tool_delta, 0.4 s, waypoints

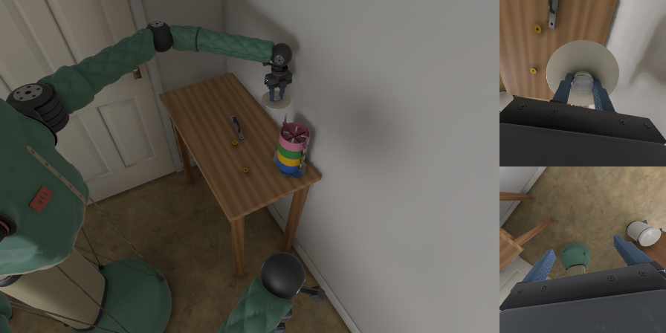R 76 804 206, 0 100 0, 6 0 -100, 110. L 137 855 1094, 0 100 0, 90 0 44, 38. Base. Camera 1129, 1 78 63, 100 -2 0

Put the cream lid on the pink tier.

R500500500500500500500 L415527482500500498490 B500500500
